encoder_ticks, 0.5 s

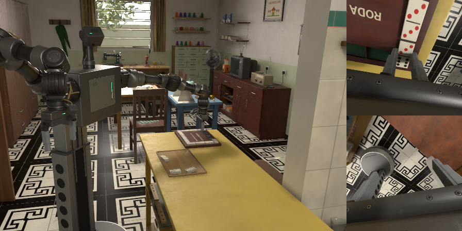R joints -2 128 -1 115 -69 33 121, 352 -540 345, 0 0 -100, 0 -100 0, 110. L joints 77 60 -105 35 -69 17 106, 454 722 31, 0 0 -100, -61 79 0, 26. Torso joints 802. Base. Camera 1114 -1291 734, -39 88 -28, 91 41 2
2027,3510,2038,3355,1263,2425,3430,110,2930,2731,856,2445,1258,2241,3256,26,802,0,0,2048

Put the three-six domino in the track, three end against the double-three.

2027,3510,2038,3355,1263,2425,3430,110,2930,2730,855,2443,1258,2242,3256,37,802,0,0,2048
